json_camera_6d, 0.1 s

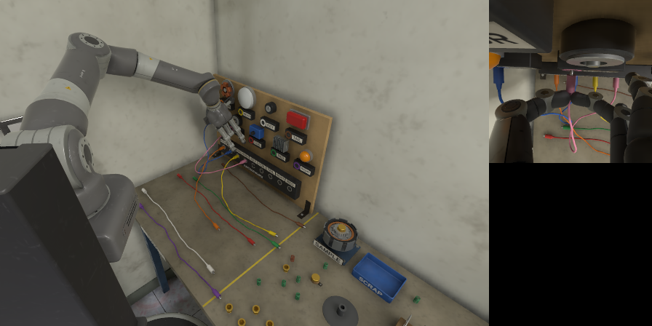R -91 -135 1226, 18 56 81, 66 54 -52, 0, tips 0 -13 158, 30 96 176, 0 10 160, -30 95 177. Base. Camera 798, 0 -82 -58
{"arm": {"position": [-0.091, -0.135, 1.226], "rotation": [0.728, -0.631, 0.269, 0.660, 0.539, -0.523], "gripper": 0.000, "thumb": [0.000, -0.013, 0.158], "index": [0.030, 0.096, 0.176], "middle": [0.000, 0.010, 0.160], "ring": [-0.030, 0.095, 0.177]}, "base": [0.000, 0.000, 0.000]}

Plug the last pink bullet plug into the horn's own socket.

{"arm": {"position": [-0.090, -0.141, 1.221], "rotation": [0.727, -0.642, 0.245, 0.656, 0.543, -0.523], "gripper": 0.000, "thumb": [0.000, -0.006, 0.154], "index": [0.030, 0.096, 0.176], "middle": [0.000, -0.001, 0.154], "ring": [-0.030, 0.095, 0.177]}, "base": [0.000, 0.000, 0.000]}
